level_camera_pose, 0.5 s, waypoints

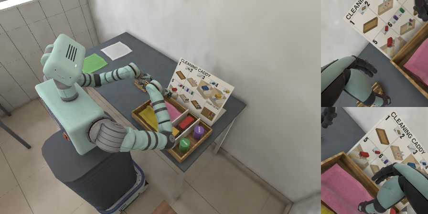R 26 907 787, 0 100 0, 73 0 68, 54, tips 13 6 104, 18 72 106, 4 73 105. L -91 906 917, 0 100 0, -74 0 -67, 54, tips 13 -6 104, 18 -73 105, 4 -73 105. Base. Camera 1858, 0 78 62, 100 0 0
R507727447500600500573500568054t500500500i500500500m500500500 L477727479500600500426500433054t500500500i500500500m500500500 B500500500

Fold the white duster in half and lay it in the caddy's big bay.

R506727447500600500573500568054 Lt500499500 B508629495
